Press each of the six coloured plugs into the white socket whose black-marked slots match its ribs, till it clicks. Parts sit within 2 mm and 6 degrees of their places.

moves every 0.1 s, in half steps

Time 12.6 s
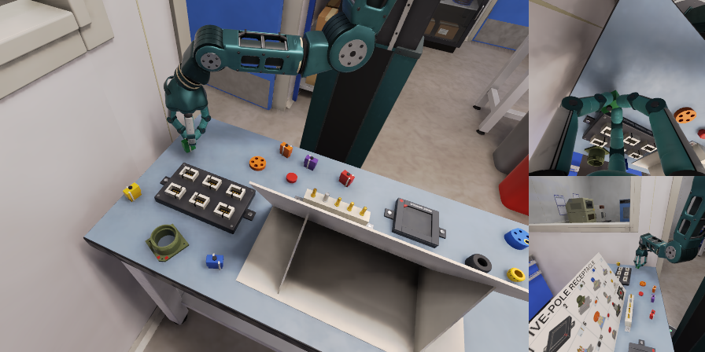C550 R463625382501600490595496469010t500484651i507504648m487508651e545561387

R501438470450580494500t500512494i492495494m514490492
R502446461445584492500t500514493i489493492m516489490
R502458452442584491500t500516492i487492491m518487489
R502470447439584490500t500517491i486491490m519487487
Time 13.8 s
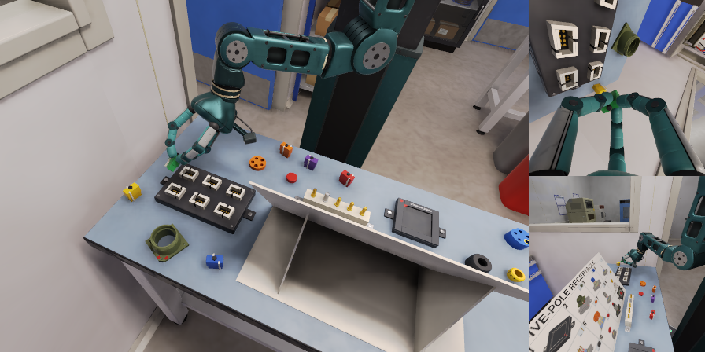C550 R465608348440556443456417464010t500484652i507504648m487508652e556562388

R518498455460574457500t500517491i486491489m518485487
R521496458464574455500i486491490m518485488
R523496461469572453500i487491490m518485488
R528496466470572450500i487491490m517485488
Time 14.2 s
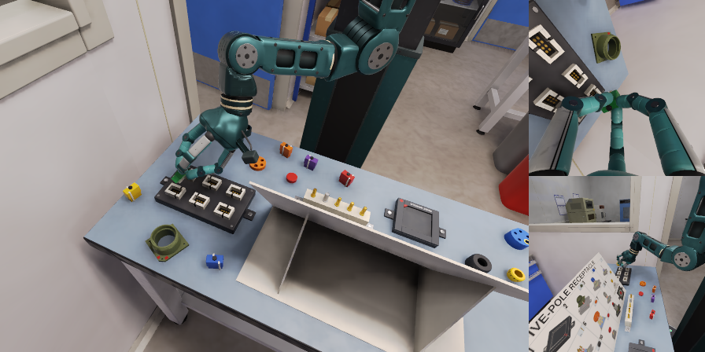C550 R469608340434565462426434515009t500484652i507504648m487508651e556562388

R531494469475570446500i487491490m517485488
R535494471478570444500i487491490m517485488
R538498474484570441500t499517491i487491490m517485488
R538504478487572439500t499517491i487491490m517484488
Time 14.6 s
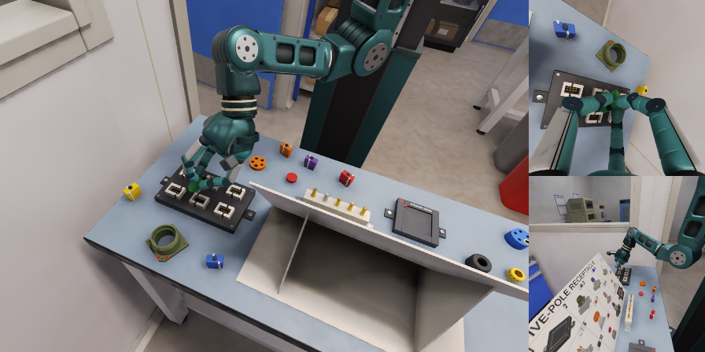C550 R477608335450585482427470561009t500484652i507504648m487508651e552562386

R537512484491576437500t499517491i487491490m517484488
R532522488493578438500t499517491i487491490m517484488
R523532493498574443500t499517491i487491491m517484488
R514536497500568451500t499517491i487491491m517484488
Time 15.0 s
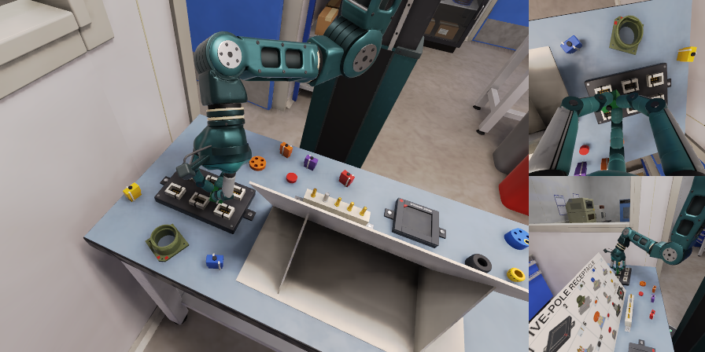C550 R484613333484599497462496592009t500484652i507504648m487508651e546561382

R506530499502554463500t499517491i487491491m517484488
R503524501502538477500t499517491i487491491m517484488
R501514502502522486500t499515493i490492493m514485491
R501508502501512493500t499512494i494495496m510487493
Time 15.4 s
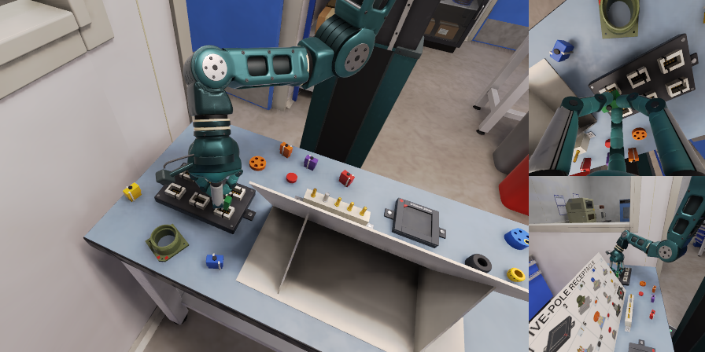C550 R485618333500600500485500599009t500484652i507504648m487508652e542560380

R500502500501506497500t499512494i494494496m510487493
Rt499512494i494494495m511487492
Rt499513494i493494495m511487492
R500502500t499513494i493494495m511487492
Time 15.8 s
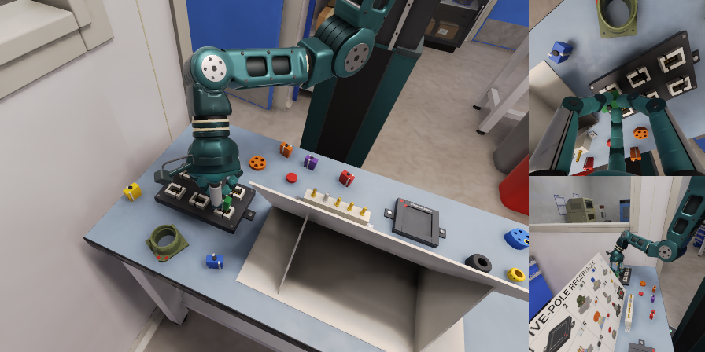C550 R485618333501600501487499599010t500484652i507504648m487508652e541560380

Ri494494495m510487492
R500500500t499513493i494494495m510487492
Rt499513493i494494495m510487492
Rt499513493i494494495m510487492
R500500500t499513494i494494496m510486493
R500504500497500495500t499513494i494494496m510486493
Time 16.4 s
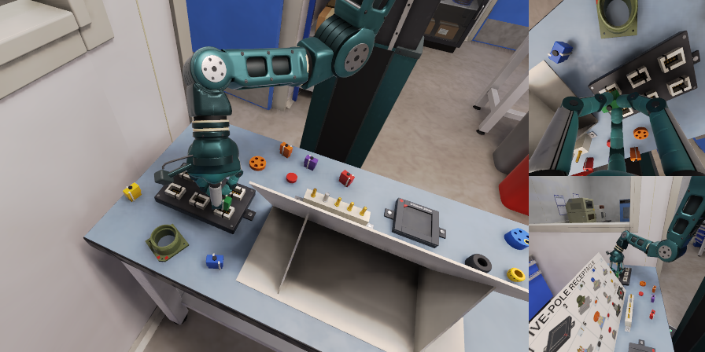C550 R485618333500600501487499599010t500485652i507504648m486508652e541560380

R499506498496500488500t499513494i494494496m510486493
R499506498496500488500t499513493i494494495m511486492
R497506499498500492500t499513493i494494495m511486492
R500508500498500496500t499513493i494494495m511486492
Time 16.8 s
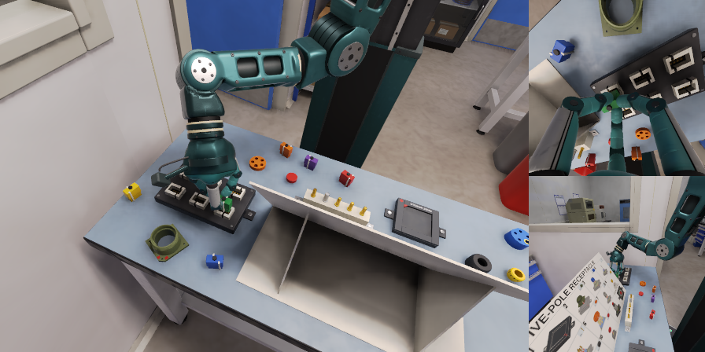C550 R485619333507600498487503599010t500485652i507504648m486508652e538559379

R500510500t499513494i494494496m511486493
R503512501t499513494i494494496m511486493
R500510500t499513494i494494496m511486493
R500508500t499513493i494494495m511486492
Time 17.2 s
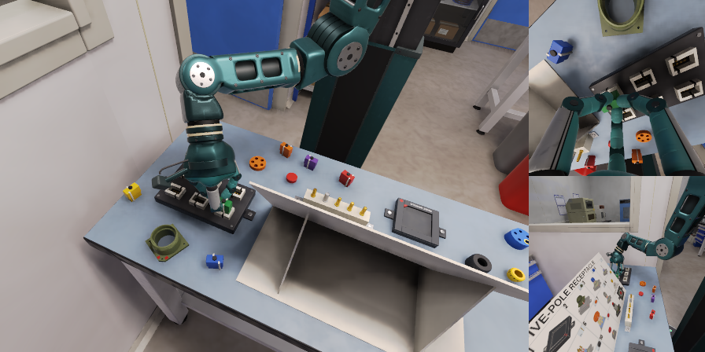C550 R485621333508600498487503599010t500484652i508504648m486508652e538559379

Rt499513493i494494495m511486492
Rt499513494i494494496m511486492
Rt499513494i494494496m511486492
R500500500t499513494i494494496m511486492
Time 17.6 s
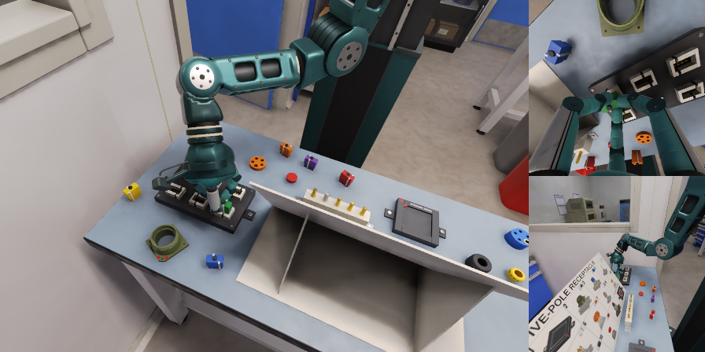C550 R485622333508600498487503599010t500484652i508504648m486508652e538559379

R500510500t499513493i494494495m511486492
R500520500t499513493i494494495m511486492
R500522500t499513493i494494495m511486491
R503522501t499513493i493493495m512486491
